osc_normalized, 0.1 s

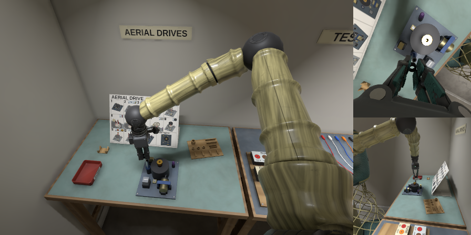R 664 -145 975, -1 0 -100, -95 30 1, 16. Base. Head -28 39. Camera 126 -40 1632, 69 -36 -63, -46 -89 0

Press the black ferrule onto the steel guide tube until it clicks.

[0.000, 0.000, 0.000, 0.000, 0.000, 0.000, 0.86, 0.000, 0.000, 0.000, 0.000, 0.000]
